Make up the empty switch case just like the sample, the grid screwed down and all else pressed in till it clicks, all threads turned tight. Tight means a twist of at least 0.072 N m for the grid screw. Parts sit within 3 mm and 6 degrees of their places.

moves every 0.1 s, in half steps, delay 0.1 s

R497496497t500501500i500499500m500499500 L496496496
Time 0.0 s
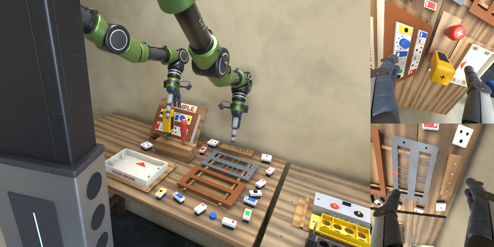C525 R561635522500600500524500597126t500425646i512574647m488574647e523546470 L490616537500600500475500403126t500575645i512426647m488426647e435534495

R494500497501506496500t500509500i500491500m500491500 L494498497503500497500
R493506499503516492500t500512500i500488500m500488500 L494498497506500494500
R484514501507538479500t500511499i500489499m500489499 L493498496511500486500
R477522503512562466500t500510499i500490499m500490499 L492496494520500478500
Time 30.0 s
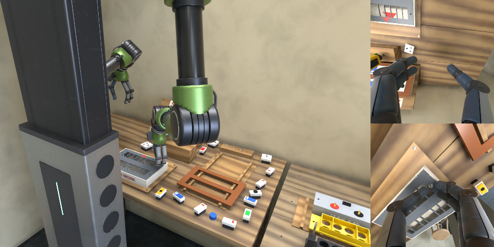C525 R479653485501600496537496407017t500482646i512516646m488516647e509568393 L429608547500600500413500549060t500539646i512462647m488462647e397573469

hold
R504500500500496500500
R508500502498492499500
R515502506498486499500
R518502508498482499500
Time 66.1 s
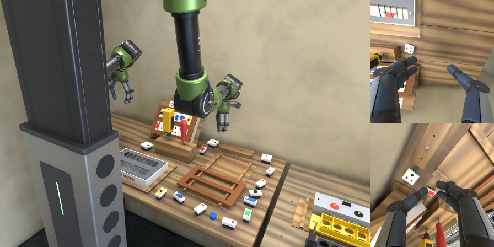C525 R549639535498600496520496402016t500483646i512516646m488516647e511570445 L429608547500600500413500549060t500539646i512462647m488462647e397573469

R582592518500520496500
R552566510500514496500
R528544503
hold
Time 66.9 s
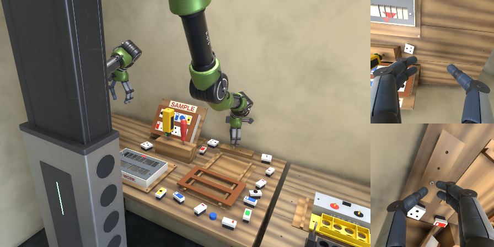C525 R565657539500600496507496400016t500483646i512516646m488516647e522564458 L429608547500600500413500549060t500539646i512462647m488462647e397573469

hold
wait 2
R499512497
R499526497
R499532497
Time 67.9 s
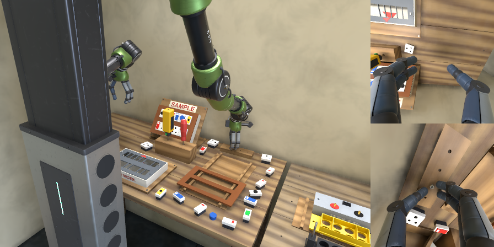C525 R565662539500600496507496400015t500484645i512516646m488516647e524562461 L429608547500600500413500549060t500539646i512462647m488462647e397573469

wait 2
Rt500498500
hold
Rt500498501
Rt500503501i500496500m500495500
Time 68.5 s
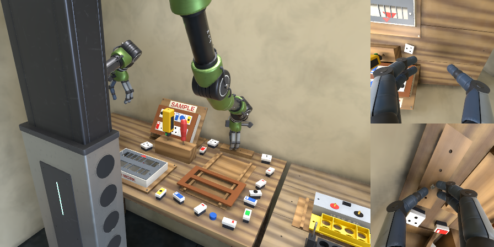C525 R565662539500600497507497400015t500484645i512516646m488516647e524562461 L429608547500600500413500549060t500539646i512462647m488462647e397573469

R499500495
R499500495t500504500i500496500m500495500
R499500495t500505500i500496500m500495500
Rt500505500i500496500m500495500
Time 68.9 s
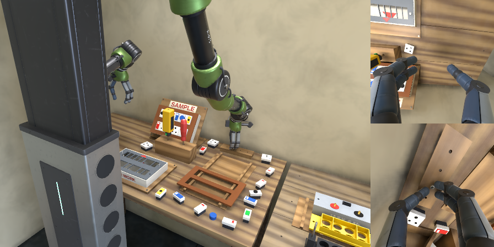C525 R565662539501600497507497400008t500487645i512512646m488511647e524562461 L429608547500600500413500549060t500539646i512462647m488462647e397573469

Rt500505500i500496500m500495500
Rt500501500i500499500m500499500
Ri500499499m500500499
Rt500500499
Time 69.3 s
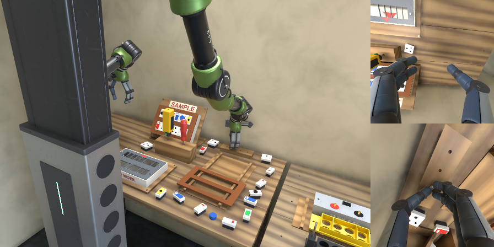C525 R565662539501600497507497400002t500490646i512510647m488507647e524562461 L429608547500600500413500549060t500539646i512462647m488462647e397573469

Rt500502499i500497499m500499500
hold
hold
R499496497 L509498496500510500500
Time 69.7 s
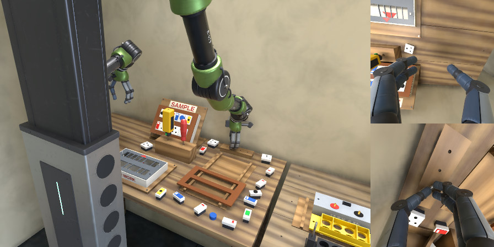C525 R565662539500600496507496400001t500490645i512510647m488506646e524562461 L429608547500600500413500549060t500539646i512462647m488462647e397573469

R499490497 L526496492498522499500
R496470495 L559492486497550498500
R487452490502500501500 L591490479495576497500
R453444465 L618486472496600495500
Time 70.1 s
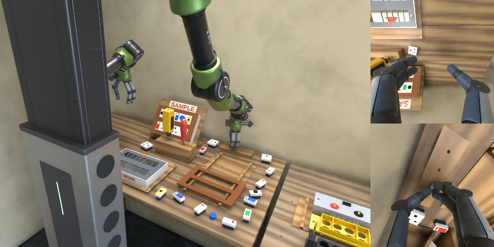C525 R565660539501600496507496400001t500490645i512510647m488506646e523563460 L434608546500600499421501561060t500539646i512462647m488462647e397573469

R418448435504500500500 L635482468496612495500
R385456407504500500500 L646480465500620496500
R371462392504500500500 L651478461503622495500
R368468385504498500500 L655482457505622496500
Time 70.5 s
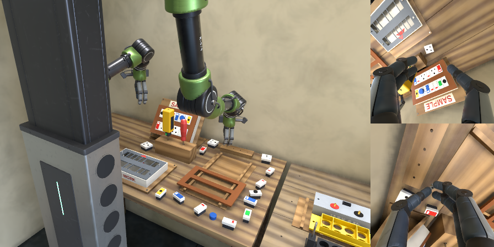C525 R553652529500600499507499400001t500490645i512510647m488506646e512570445 L455605542500600497469503595060t500539646i512462647m488462647e397573472

R366474384 L655488454505620496500
R365482386503494499500 L638504456504606498500
R364486388500490500500 L614518460504588498500
R362492388500484500500 L575524472502558497500
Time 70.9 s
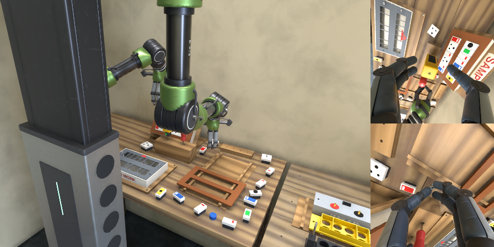C525 R532648512501600500508500400001t500490645i512510647m488506646e498573421 L478604535499600499530501595060t500539646i512462647m488462647e401573477

R359494389497480501500 L541524482
R357498392497472501500 L515516490499514497500
R355498396497464501500
R353500402497454501500
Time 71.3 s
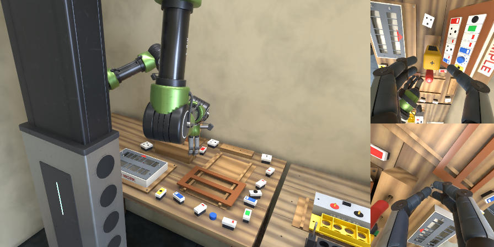C525 R510647495502600500520499402001t500490645i512510647m488506646e492570399 L485608532500600500548500588060t500539646i512462647m488462647e403573478

R352500404497446501500
R350502407496438502500 L500500500
R354506409496434502500
R368516420496436502500
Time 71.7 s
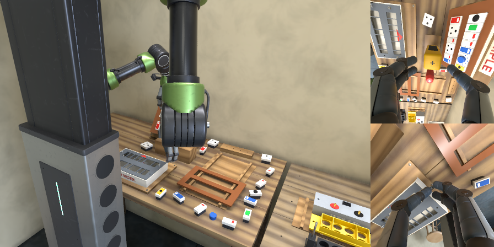C525 R487647480503600499547498412001t500490645i512510647m488506646e502565385 L485608532500600500549500587060t500539646i512462647m488462647e403573478

R391524429497444501500
R426528452497462501500
R456526472499478502500
hold
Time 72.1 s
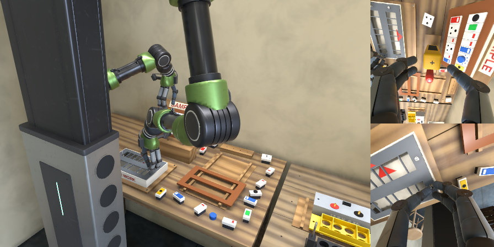C525 R471651470504600498570496428001t500490645i512510647m488506646e518564386 L485608532500600500549500587060t500539646i512462647m488462647e403573478

R490510497499496502500
R495502497
R497500498499500502500
hold
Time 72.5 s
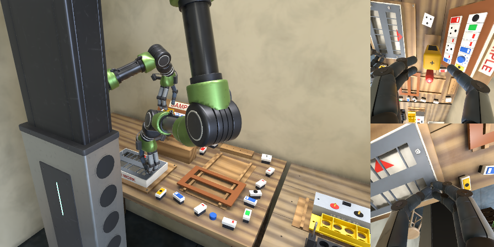C525 R470652469503600498572496430001t500490645i512510647m488506646e519564388 L485608532500600500549500587060t500539646i512462647m488462647e403573478

hold
hold
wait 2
R500504500
R500508500
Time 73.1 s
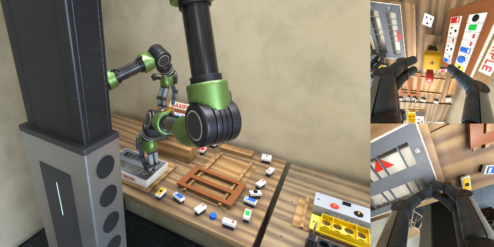C525 R470652469502600498571497430001t500490645i512510647m488506646e519564387 L485608532500600500549500587060t500539646i512462647m488462647e403573478

R500512500
R500512500
R498512499
hold
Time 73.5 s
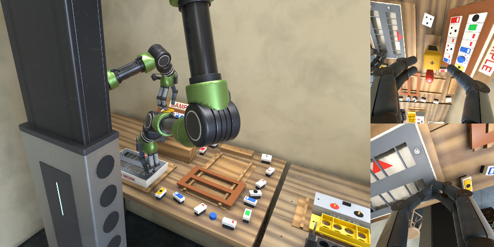C525 R470654469502600497571497430001t500490645i512510647m488506646e518564388 L485608532500600500549500587060t500539646i512462647m488462647e403573478

R498506499
hold
hold
hold
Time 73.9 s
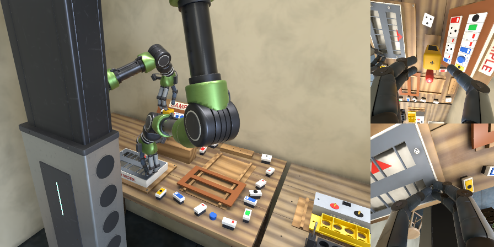C525 R470655469502600498571497430001t500490645i512510647m488506646e518564388 L485608532500600500549500587060t500539646i512462647m488462647e403573478

hold
R498500499t500501500i500499500 L499512497
Rt500501500i500499500 L499526497
Rt500498500i500501500m500502500 L499550497
Rt500497500i500503500m500503500 L501568498
